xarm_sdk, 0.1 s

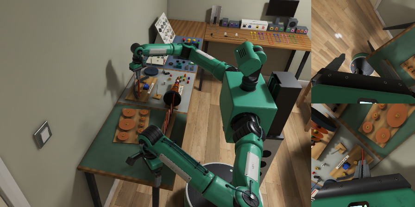R 680 -347 233, 0 0 -100, 70 72 0, 3. L 498 456 284, 0 0 -100, 55 -84 0, 110. Base. Camera 424 1045 1116, 8 -78 -62, -99 -10 1
right.set_servo_cartesian([680.2, -347.0, 232.9, -180.0, -0.3, 135.9])
right.set_gripper_position(21)
left.set_servo_cartesian([498.2, 455.9, 283.8, -180.0, 0.1, 33.3])
left.set_gripper_position(850)
base.move(0.0, 0.0, 0.0)

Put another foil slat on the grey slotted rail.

right.set_servo_cartesian([705.1, -406.5, 233.1, -180.1, 0.2, 119.5])
right.set_gripper_position(11)
left.set_servo_cartesian([498.7, 455.9, 284.2, -180.0, 0.1, 33.3])
